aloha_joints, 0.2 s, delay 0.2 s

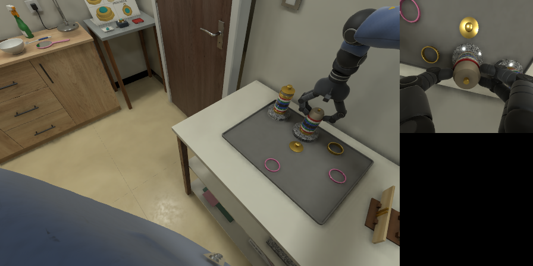R joints 105 7 -118 78 -69 19 71, 869 44 123, 0 -3 -100, 1 100 -3, 51, tips 0 -38 161, 15 36 162, -15 36 162. Torso joints 693. Camera 118 47 704, 49 41 -77, 64 -77 -1
[1.828, 0.126, -2.066, 1.356, -1.200, 0.328, 1.235, 0.33, 0.000, -0.038, 0.161, 0.015, 0.036, 0.162, -0.015, 0.036, 0.162, 0.693]

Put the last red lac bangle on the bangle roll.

[1.828, 0.127, -2.065, 1.358, -1.198, 0.325, 1.236, 0.40, 0.000, -0.043, 0.168, 0.015, 0.040, 0.170, -0.015, 0.040, 0.169, 0.693]
